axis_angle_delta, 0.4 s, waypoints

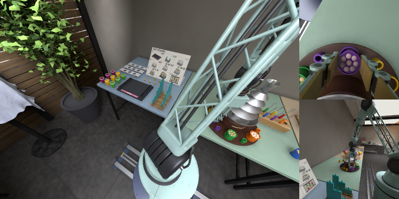R -171 -452 835, 0 0 -100, 43 -90 0, 50. Base. Camera 21 142 1443, 35 -59 -73, -86 -51 0

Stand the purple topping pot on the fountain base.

position: 0.0 0.0 -1.3; rotation: -0.67 0.49 0.55 0.3; gripper: 4.7
